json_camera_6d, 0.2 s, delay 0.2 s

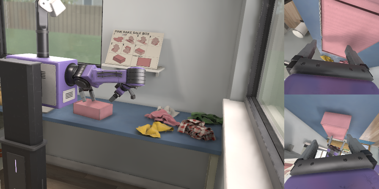R -182 7 1664, -53 44 72, -44 58 -68, 94. L -382 37 1778, 32 94 -12, 43 -3 90, 94. Base. Camera 629, 7 -96 -25
{"right": {"position": [-0.182, 0.007, 1.664], "rotation": [0.723, 0.680, 0.119, -0.437, 0.584, -0.684], "gripper": 0.094}, "left": {"position": [-0.382, 0.037, 1.778], "rotation": [-0.843, 0.341, 0.416, 0.433, -0.031, 0.901], "gripper": 0.094}, "base": [0.000, 0.000, 0.000]}

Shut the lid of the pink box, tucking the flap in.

{"right": {"position": [-0.182, 0.007, 1.664], "rotation": [0.723, 0.680, 0.120, -0.437, 0.584, -0.684], "gripper": 0.094}, "left": {"position": [-0.434, -0.012, 1.786], "rotation": [-0.842, 0.266, 0.469, 0.439, -0.165, 0.883], "gripper": 0.094}, "base": [0.000, 0.000, 0.000]}
